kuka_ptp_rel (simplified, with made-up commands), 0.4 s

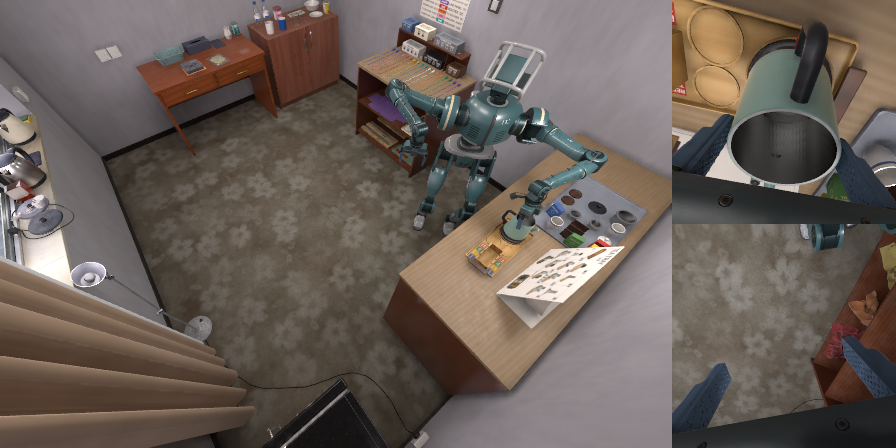R joints -7 111 12 128 109 -81 40, 325 -342 204, 0 0 -100, 0 100 0, 110. L joints 96 46 -100 98 80 -88 109, 510 260 133, 14 21 -97, -83 56 0, 95. Torso joints 367. Base. Camera 1501 -378 1298, -51 -18 -84, -30 95 -3

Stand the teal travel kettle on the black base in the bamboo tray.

R: PTP_REL {A1 -0.08, A2 0.07, A3 0.07, A4 -0.03, A5 0.04, A6 0.03, A7 0.00}
L: PTP_REL {A1 -0.18, A2 0.05, A3 -0.06, A4 0.06, A5 -0.14, A6 0.16, A7 0.07}
L: GRIP(110.0)
